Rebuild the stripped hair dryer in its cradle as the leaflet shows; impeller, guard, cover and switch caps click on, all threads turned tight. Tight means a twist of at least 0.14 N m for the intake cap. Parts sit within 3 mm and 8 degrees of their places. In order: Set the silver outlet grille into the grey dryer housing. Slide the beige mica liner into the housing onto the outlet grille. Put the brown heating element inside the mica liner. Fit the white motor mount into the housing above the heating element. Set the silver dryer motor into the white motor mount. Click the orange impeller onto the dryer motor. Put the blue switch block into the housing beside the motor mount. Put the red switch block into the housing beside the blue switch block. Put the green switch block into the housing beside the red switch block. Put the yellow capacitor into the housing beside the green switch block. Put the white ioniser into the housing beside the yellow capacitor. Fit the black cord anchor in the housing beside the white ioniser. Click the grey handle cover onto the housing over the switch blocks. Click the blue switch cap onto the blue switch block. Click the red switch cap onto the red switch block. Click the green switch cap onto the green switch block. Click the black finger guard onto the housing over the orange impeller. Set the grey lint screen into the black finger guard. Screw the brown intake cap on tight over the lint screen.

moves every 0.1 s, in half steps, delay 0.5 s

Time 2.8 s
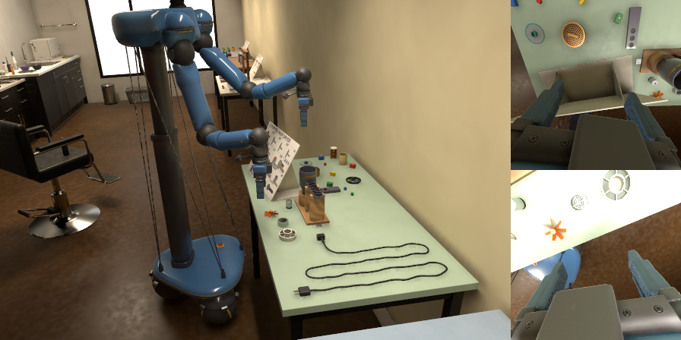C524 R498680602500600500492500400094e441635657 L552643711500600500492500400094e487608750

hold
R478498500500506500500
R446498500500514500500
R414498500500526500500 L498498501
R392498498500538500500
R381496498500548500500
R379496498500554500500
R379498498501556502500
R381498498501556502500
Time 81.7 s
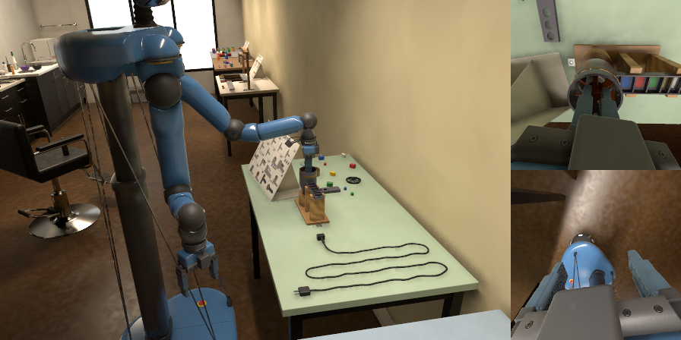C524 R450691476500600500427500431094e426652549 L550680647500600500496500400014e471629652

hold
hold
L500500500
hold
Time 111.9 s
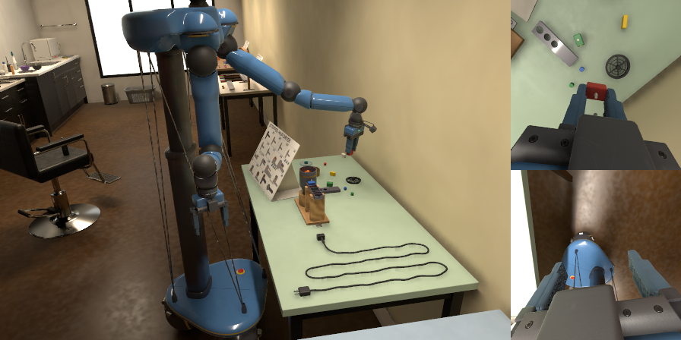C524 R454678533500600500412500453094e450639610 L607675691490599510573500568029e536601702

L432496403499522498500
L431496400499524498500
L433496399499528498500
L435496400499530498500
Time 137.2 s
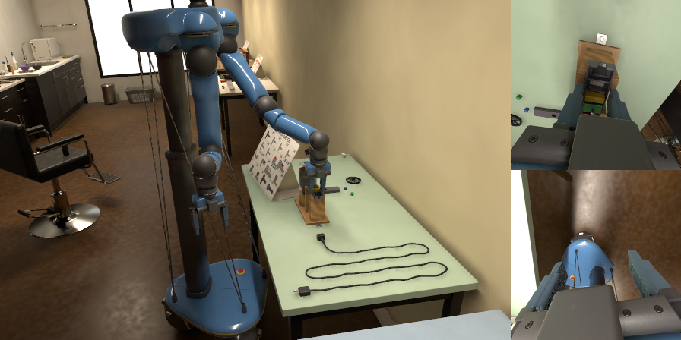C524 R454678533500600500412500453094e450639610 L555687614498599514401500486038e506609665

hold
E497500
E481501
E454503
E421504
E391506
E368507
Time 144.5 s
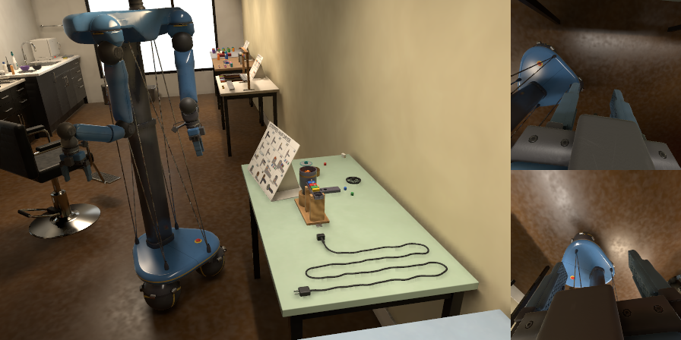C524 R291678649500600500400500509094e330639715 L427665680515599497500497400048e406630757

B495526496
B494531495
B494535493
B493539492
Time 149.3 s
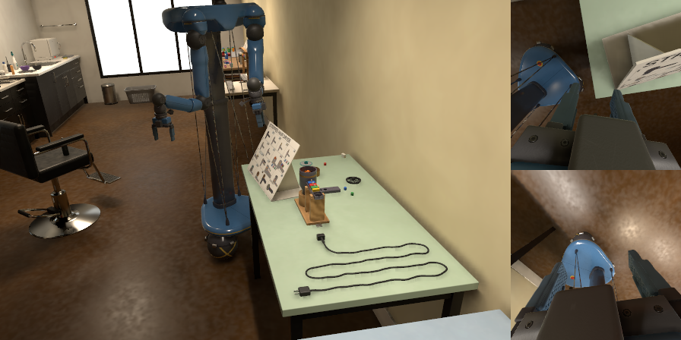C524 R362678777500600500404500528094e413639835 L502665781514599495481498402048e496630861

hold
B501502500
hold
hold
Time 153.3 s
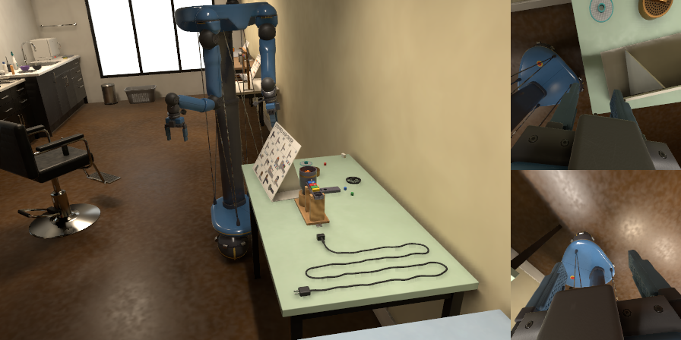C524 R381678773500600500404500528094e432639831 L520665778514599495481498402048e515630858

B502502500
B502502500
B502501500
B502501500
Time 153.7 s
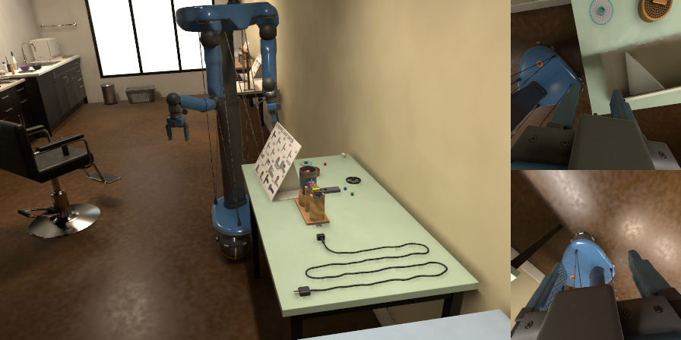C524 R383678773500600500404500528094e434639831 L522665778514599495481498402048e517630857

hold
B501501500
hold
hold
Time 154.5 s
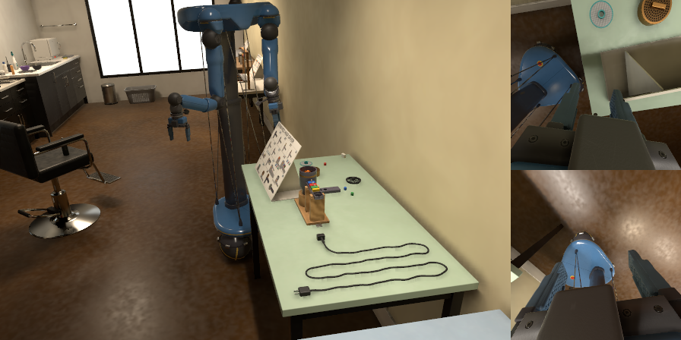C524 R385678773500600500404500528094e436639831 L524665778514599495481498402047e519630857

B503502500
B504504500
B505505500
B506505500
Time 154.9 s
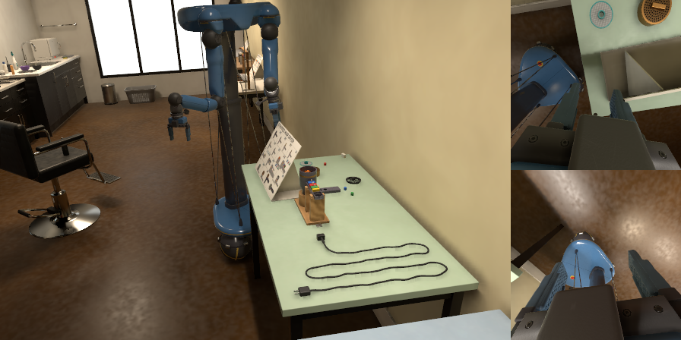C524 R385678773500600500404500528094e437639831 L524665778514599495481498402047e519630857

B506505500
B507506500
B507506500
B508506500
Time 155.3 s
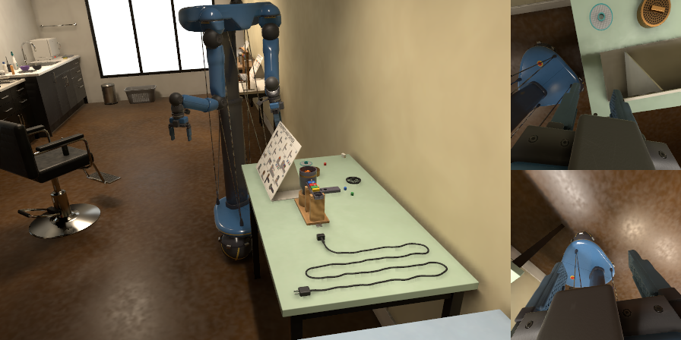C524 R387678773500600500404500528094e439639830 L526664778514599495481497402047e522630857

B508507500
B508507500
B507507500
B508506500
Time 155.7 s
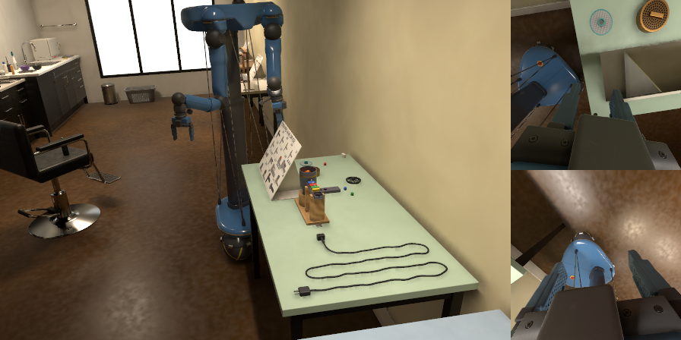C524 R391678772500600500404500528094e443639830 L530664778514599494481497402046e525630857

B508506499
B507506499
B506505500
B506505500
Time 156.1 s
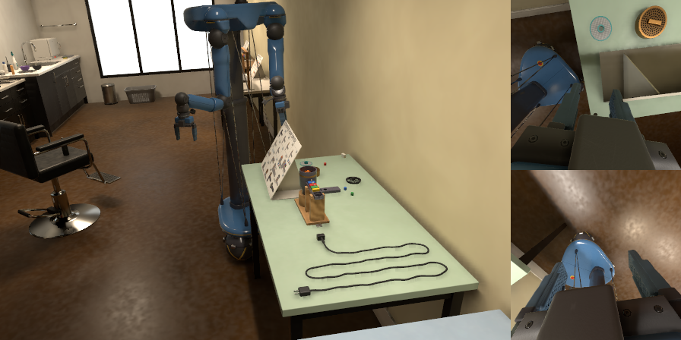C524 R395678772500600500404500528094e447639829 L534663778514599494481497402045e530630856

B505504500
B504504500
B503503500
hold
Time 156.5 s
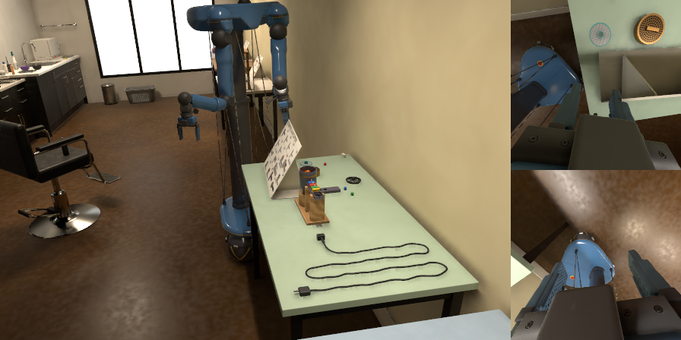C524 R400678772500600500404500528094e451639828 L538663778514599494482497402045e534630856

B501500500
B502501500
B508507500
B516514500
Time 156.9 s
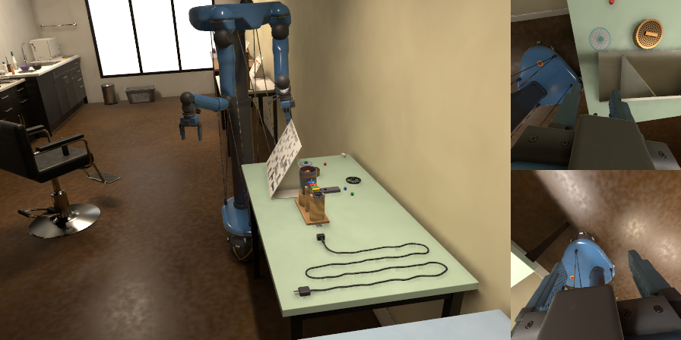C524 R402678771500600500404500528094e454639828 L541663778514599494482497402044e536630856

B523520500
B526523500
B524522500
B518516500
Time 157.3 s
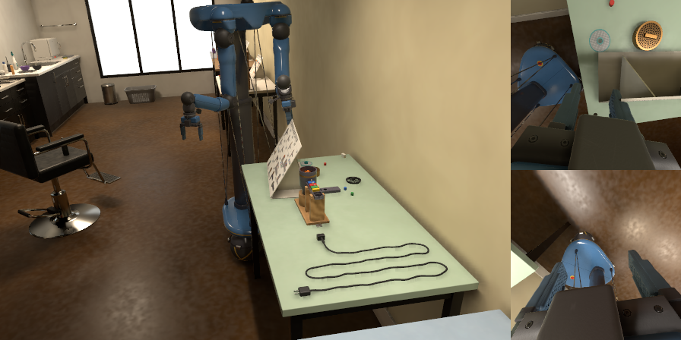C524 R403678771500600500404500528094e456639827 L542663778514599494482496402044e538630855

L494508479500500500500 B492492499
hold
L476508476501500499496
hold
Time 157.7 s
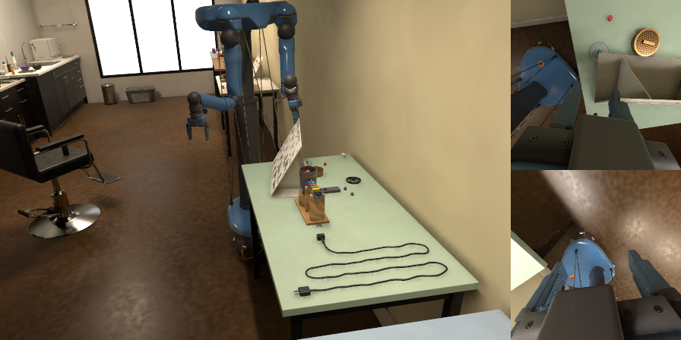C524 R417677769500600499404500528094e470639825 L556662777514599495482498402042e552630853

hold
hold
hold
hold
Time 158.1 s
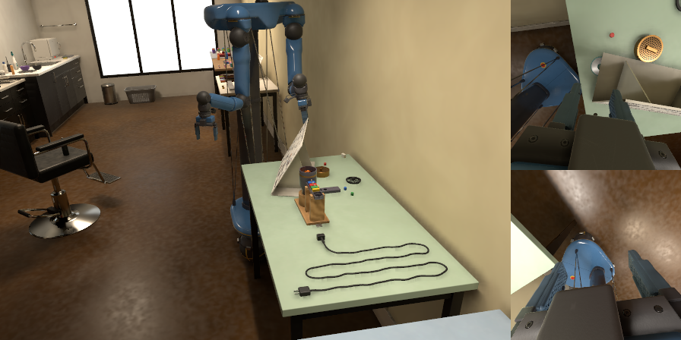C524 R419677767499600500404499527094e467639825 L558661778515599496482499402043e550631854

hold
hold
L490500490501500499500
hold
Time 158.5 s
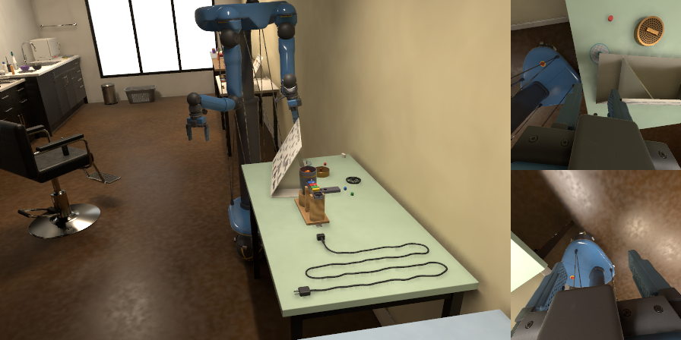C524 R414678769500600500404500528094e466640826 L553661778515599495481498402040e548631854

hold
hold
L503508492
hold
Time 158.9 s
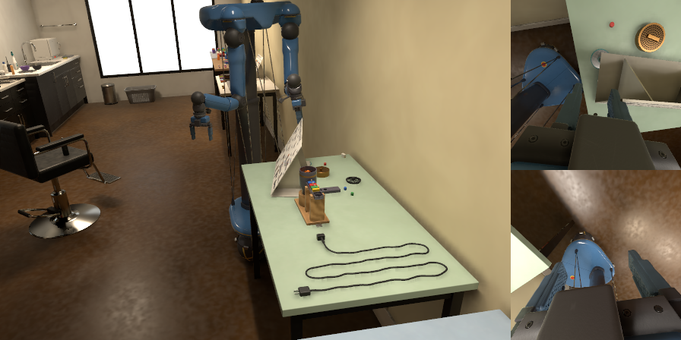C524 R416678769500600500404500528094e467640826 L554661778515599496481499402041e549631854

hold
R529494464500498503500 L503506506493500501506
R563482435496496507500 L512510524487500501500
R586474427494496511500 L525516532489498500500
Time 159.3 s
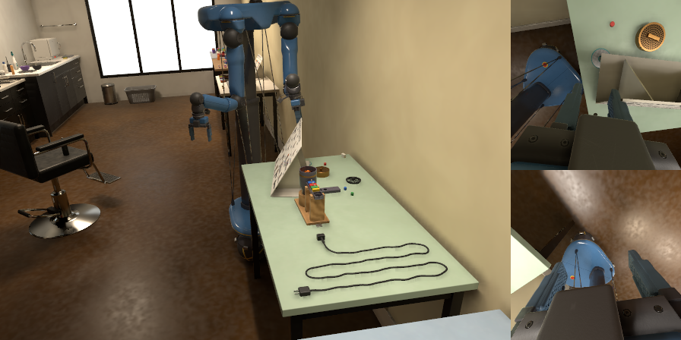C524 R416678768500600500404500528094e467640826 L555661778516599497482499402042e549631854

R598470432491496511460 L537522528489496500500
R604466438487494512460 L561540527487490498500
R603464443485494514460 L583556526486484497500
R606464449483494514500 L596566523490480498500
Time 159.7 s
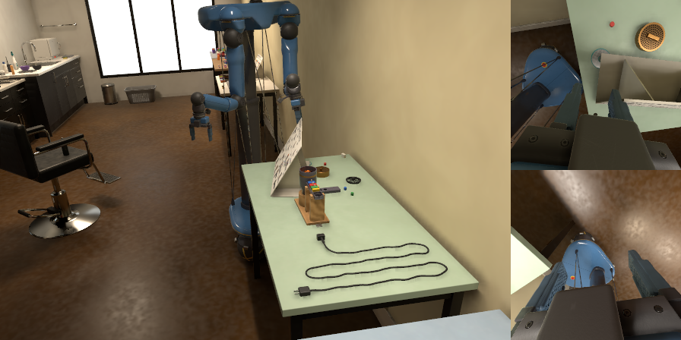C524 R420677763498600500404499527094e467640826 L555662780516599493482496402043e550633860

R609464452481494512460 L604572517494476500500
R610464456481494512471 L607574512497474500500
R613462459480492511500 L606574507500472500500
R616460465479492509500 L605576503504470502500
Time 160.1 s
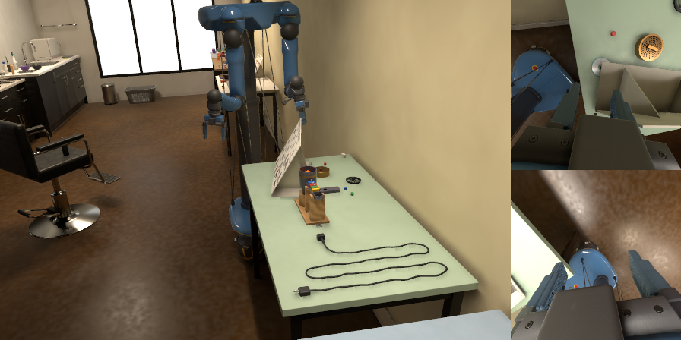C524 R442670748488599492403490524094e467640825 L566669785517597485487487402048e553637872

R615460471480494508500 L600576499506472503500
R613462473480494508500 L595578496507476504500
R608464475481494507500 L587576493510478507500
R603468477484496504500 L564568492513484507500
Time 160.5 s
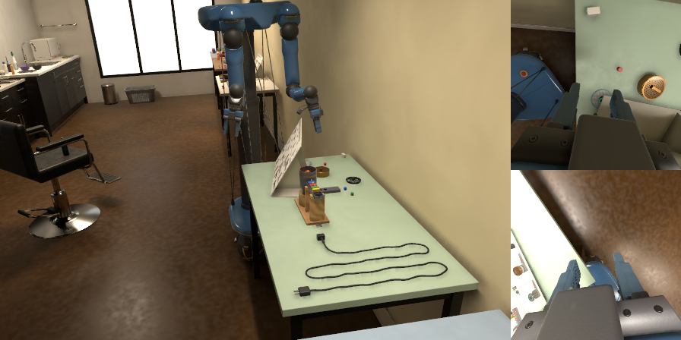C524 R466662738478595478404483521045e467639822 L589685789520597485505483402048e557637874

R597472480486496502500 L540560493513490507500
R594472483487496504500 L524548496513492507500
R604470482487496504500 L510522499
R615472482489496505500
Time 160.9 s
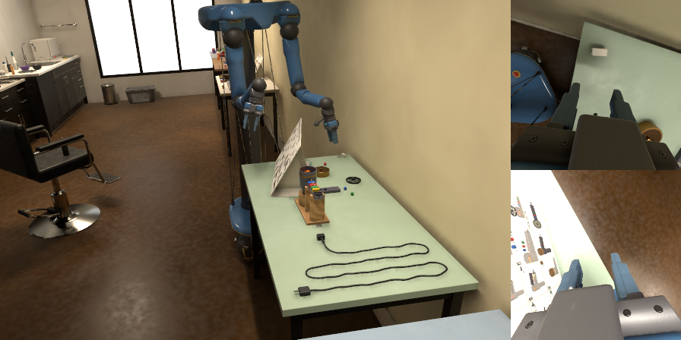C524 R491653732473589463404479519045e474639814 L611703789518598494525489404048e567632861

R621476482493496507500
R618488482500496508500
R611506481508496514500
R600524480515496522500
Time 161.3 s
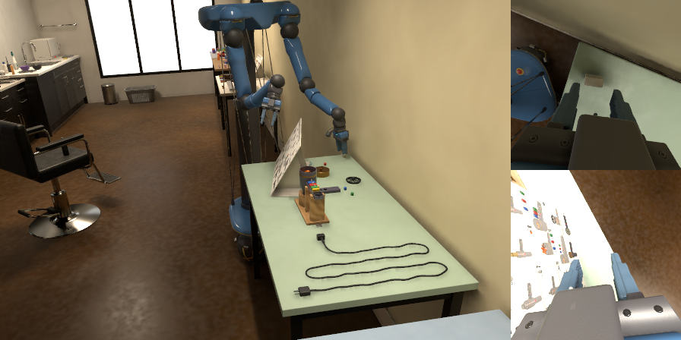C524 R510647728471584454404478519045e481637809 L619714788513599504533499406048e575625850

R571538485523498528500
R544544491526498528500 L500500500
R518528496518498516500
hold
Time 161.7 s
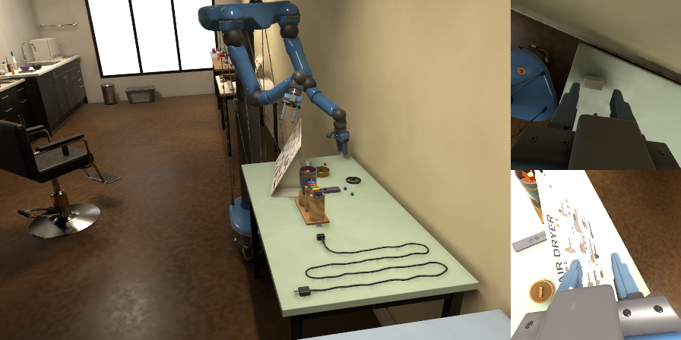C524 R536643724468580449405473518045e499630800 L619715788513599504534500406048e576624849

hold
hold
R499500501
hold
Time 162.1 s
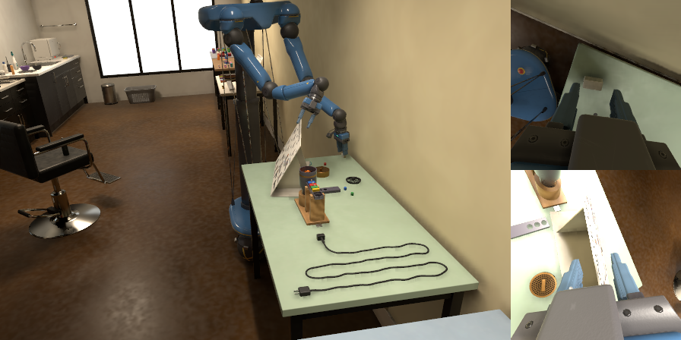C524 R554651720451578461414451510045e518614789 L619715788513599504534500406048e576624849

R494508497500500500485
R485522492
R478530488
R476532487
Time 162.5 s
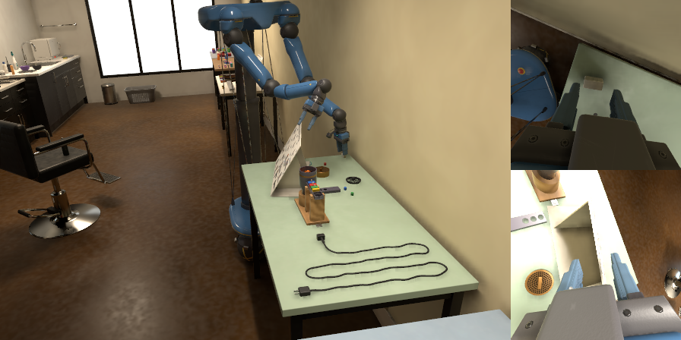C524 R553651721451579462413451509045e518614789 L619715788513599504534500406048e576624849

R476532487
R478532485500500497500
R483524488
R493512496
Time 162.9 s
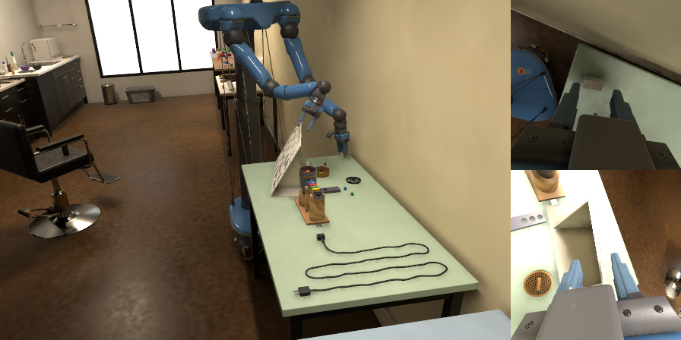C524 R552655719451579462413451509045e516616789 L619715788513599504534500406048e576624849

hold
hold
R500498500500498500470
hold
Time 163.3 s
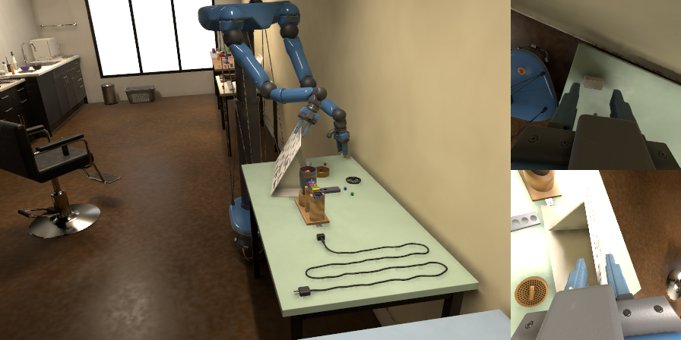C524 R546662716452579463413451509030e512618789 L619715788513599504534500406048e576624849

hold
hold
hold
hold
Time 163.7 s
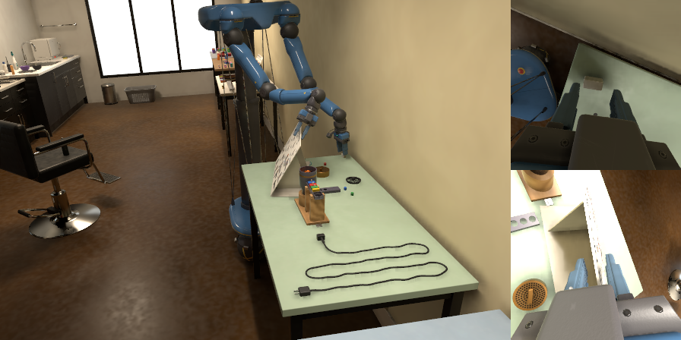C524 R546662716452579462413452509030e512618789 L619715788513599504534500406048e576624849

hold
R500500503500500500500
R501494501499500501500
R503486503
